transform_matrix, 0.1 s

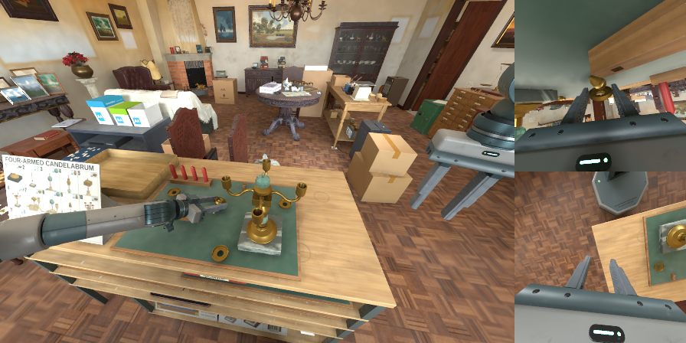R 417 -377 1148, 0 0 -100, 49 87 0, 46. L 652 192 884, 66 -56 -50, 65 76 1, 55. Base. Camera 142 3 1445, 80 3 -60, 4 -100 0
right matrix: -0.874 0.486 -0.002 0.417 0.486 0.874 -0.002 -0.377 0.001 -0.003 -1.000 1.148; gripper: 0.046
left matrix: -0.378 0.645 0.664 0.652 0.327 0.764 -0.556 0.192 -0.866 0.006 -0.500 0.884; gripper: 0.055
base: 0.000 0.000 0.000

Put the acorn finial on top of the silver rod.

right matrix: -0.874 0.486 -0.002 0.417 0.486 0.874 -0.001 -0.377 0.001 -0.002 -1.000 1.148
left matrix: -0.418 0.621 0.662 0.653 0.313 0.783 -0.537 0.191 -0.853 -0.017 -0.522 0.911; gripper: 0.046
